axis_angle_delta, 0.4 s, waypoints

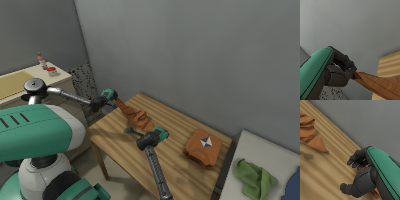R 514 -211 168, 19 3 -98, 97 13 19, 48, tips 15 15 125, 21 78 125, 4 78 125, -12 79 122, -27 81 109. L 616 229 181, 57 24 -79, -72 -33 -62, 0, tips 15 -51 120, 24 -57 126, 5 -54 125, -12 -49 122, -28 -52 109. Base. Camera 114 -447 812, 63 46 -63, 60 -80 3

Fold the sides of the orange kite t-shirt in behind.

right position: 0.1 3.2 -1.5; rotation: -0.19 0.90 -0.40 0.3; gripper: 4.8; thumb: 0.0 0.0 0.0; index: 0.0 0.1 0.0; middle: 0.0 0.0 0.0; ring: 0.0 0.0 0.0; little: 0.0 -0.1 0.0
left position: -0.4 2.2 -3.0; rotation: -0.02 0.07 -1.00 13.1; thumb: 0.4 -2.1 -1.3; index: -0.5 2.2 -1.0; middle: 0.0 0.7 -0.4; little: 0.0 0.1 0.0
base: 0.0 0.0 0.0
